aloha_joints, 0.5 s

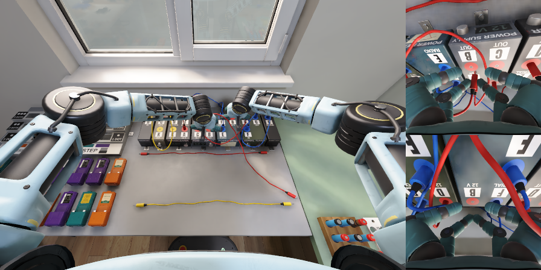R joints 82 27 -105 74 60 -53 -29, 649 -144 95, 50 -1 -87, 0 100 -2, 32, tips 19 -24 109, 19 24 109, -19 5 130, -19 -6 130. L joints 87 8 -112 73 70 -52 -22, 583 -21 91, 41 -13 -90, 16 98 -7, 32, tips 19 24 109, 19 -24 109, -19 -11 131, -19 14 132. Torso joints 725. Base. Head 0 53. Camera 129 -1 636, 60 0 -80, 0 -100 0
[1.514, 0.147, -1.956, 1.279, 1.215, -0.907, -0.375, 0.28, 0.019, 0.024, 0.109, 0.019, -0.024, 0.109, -0.019, -0.011, 0.131, -0.019, 0.014, 0.132, 1.436, 0.467, -1.833, 1.285, 1.047, -0.929, -0.500, 0.29, 0.019, -0.024, 0.109, 0.019, 0.024, 0.109, -0.019, 0.005, 0.130, -0.019, -0.006, 0.130, 0.725, 0.000, 0.000, 0.000, 0.001, 0.925]

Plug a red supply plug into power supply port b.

[1.501, 0.211, -2.006, 1.464, 0.843, -0.832, -0.026, 0.29, 0.019, 0.024, 0.109, 0.019, -0.024, 0.109, -0.019, -0.002, 0.127, -0.019, 0.003, 0.128, 1.435, 0.467, -1.833, 1.284, 1.044, -0.927, -0.498, 0.28, 0.019, -0.024, 0.109, 0.019, 0.024, 0.109, -0.019, -0.004, 0.125, -0.019, 0.004, 0.125, 0.725, 0.000, 0.000, 0.000, 0.001, 0.925]
